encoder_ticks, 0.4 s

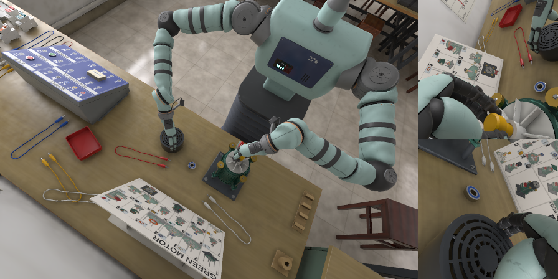R joints 27 70 -53 101 86 -34 -8, 423 -301 828, 0 0 -100, 71 70 0, 81, tips 13 -15 101, 18 100 96, 3 99 101. L joints 67 41 -62 118 75 -83 67, 419 1 1016, 0 0 -100, -71 71 0, 14, tips 13 -25 104, 20 -52 105, 5 -51 105. Torso joints 314. Base. Camera 748 -48 1659, -45 -11 -89, -51 85 15
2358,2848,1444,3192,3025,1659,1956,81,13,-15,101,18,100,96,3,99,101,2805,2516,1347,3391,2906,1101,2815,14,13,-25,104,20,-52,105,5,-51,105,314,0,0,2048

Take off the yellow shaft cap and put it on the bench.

2361,2852,1444,3198,3024,1652,1966,81,12,-17,99,18,103,95,3,101,99,2781,2595,1373,3430,2933,1129,2768,0,14,-37,100,18,-43,103,5,-45,103,314,0,0,2048
